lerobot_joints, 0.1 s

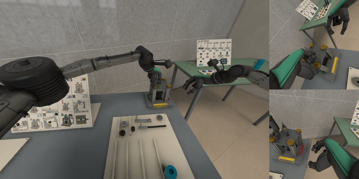R joints 86 58 -64 83 89 -54 30, 668 -247 894, -1 50 -87, 100 0 -2, 36, tips 14 21 125, 24 72 125, 6 72 125, -10 40 66, -22 39 60. L joints 114 13 -96 67 85 -57 26, 669 -50 918, -1 0 -100, -86 52 1, 12, tips 20 -32 124, 27 -67 126, 4 -52 122, -10 -43 56, -22 -42 51. Torso joints 153. Base. Head 6 21. Camera 203 11 1208, 81 10 -57, 10 -99 -3
{"right_j1.pos": 85.6, "right_j2.pos": 57.7, "right_j3.pos": -64.1, "right_j4.pos": 82.9, "right_j5.pos": 89.1, "right_j6.pos": -54.2, "right_j7.pos": 29.9, "right_grip.pos": 37, "right_thumb_x.pos": 14.5, "right_thumb_y.pos": 21.3, "right_thumb_z.pos": 124.6, "right_index_x.pos": 23.9, "right_index_y.pos": 71.8, "right_index_z.pos": 125.1, "right_middle_x.pos": 6.5, "right_middle_y.pos": 72.0, "right_middle_z.pos": 125.3, "right_ring_x.pos": -10.0, "right_ring_y.pos": 40.2, "right_ring_z.pos": 65.9, "right_little_x.pos": -21.6, "right_little_y.pos": 38.8, "right_little_z.pos": 59.8, "left_j1.pos": 114.0, "left_j2.pos": 13.3, "left_j3.pos": -95.9, "left_j4.pos": 66.6, "left_j5.pos": 85.1, "left_j6.pos": -56.8, "left_j7.pos": 26.3, "left_grip.pos": 12, "left_thumb_x.pos": 20.3, "left_thumb_y.pos": -32.4, "left_thumb_z.pos": 123.9, "left_index_x.pos": 27.4, "left_index_y.pos": -66.8, "left_index_z.pos": 126.3, "left_middle_x.pos": 4.3, "left_middle_y.pos": -51.6, "left_middle_z.pos": 122.2, "left_ring_x.pos": -9.9, "left_ring_y.pos": -42.9, "left_ring_z.pos": 56.1, "left_little_x.pos": -21.8, "left_little_y.pos": -41.9, "left_little_z.pos": 50.7, "t1.pos": 152.7, "forward.pos": 0.0, "left.pos": 0.0, "turn_left.pos": 0.0, "pan.pos": 6.1, "tilt.pos": 20.7}

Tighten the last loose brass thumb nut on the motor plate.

{"right_j1.pos": 85.5, "right_j2.pos": 57.8, "right_j3.pos": -64.0, "right_j4.pos": 82.9, "right_j5.pos": 89.3, "right_j6.pos": -54.2, "right_j7.pos": 29.8, "right_grip.pos": 37, "right_thumb_x.pos": 13.8, "right_thumb_y.pos": 21.2, "right_thumb_z.pos": 124.6, "right_index_x.pos": 23.7, "right_index_y.pos": 71.6, "right_index_z.pos": 125.9, "right_middle_x.pos": 6.5, "right_middle_y.pos": 72.6, "right_middle_z.pos": 125.3, "right_ring_x.pos": -10.0, "right_ring_y.pos": 39.8, "right_ring_z.pos": 65.6, "right_little_x.pos": -21.4, "right_little_y.pos": 38.8, "right_little_z.pos": 59.9, "left_j1.pos": 114.0, "left_j2.pos": 12.7, "left_j3.pos": -95.7, "left_j4.pos": 66.3, "left_j5.pos": 85.3, "left_j6.pos": -56.8, "left_j7.pos": 26.2, "left_grip.pos": 14, "left_thumb_x.pos": 20.0, "left_thumb_y.pos": -32.7, "left_thumb_z.pos": 123.6, "left_index_x.pos": 28.4, "left_index_y.pos": -67.8, "left_index_z.pos": 125.3, "left_middle_x.pos": 4.3, "left_middle_y.pos": -55.6, "left_middle_z.pos": 122.2, "left_ring_x.pos": -10.2, "left_ring_y.pos": -42.3, "left_ring_z.pos": 55.9, "left_little_x.pos": -21.4, "left_little_y.pos": -41.9, "left_little_z.pos": 50.6, "t1.pos": 152.7, "forward.pos": 0.0, "left.pos": 0.0, "turn_left.pos": 0.0, "pan.pos": 6.1, "tilt.pos": 20.7}
